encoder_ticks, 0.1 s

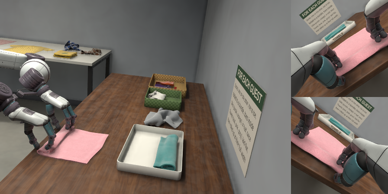R joints 130 36 -106 122 34 -77 95, 730 -14 826, 22 -1 -98, 97 5 22, 29, tips 21 33 153, 30 83 155, 5 83 154. L joints 100 56 -72 125 32 -73 66, 735 165 827, 22 -1 -98, -97 9 -22, 30, tips 21 -34 154, 29 -84 154, 6 -84 155. Torso joints 297. Base. Camera 1219 -923 1402, -10 94 -33, 99 14 9
3522,2457,840,3433,2440,1172,3133,29,21,33,153,30,83,155,5,83,154,3184,2683,1230,3472,2410,1221,2797,30,21,-34,154,29,-84,154,6,-84,155,297,0,0,2048

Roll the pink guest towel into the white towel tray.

3521,2456,839,3432,2439,1173,3133,20,21,38,153,30,77,155,5,78,154,3182,2682,1229,3471,2406,1223,2798,20,21,-40,154,29,-80,155,6,-78,155,297,0,0,2048
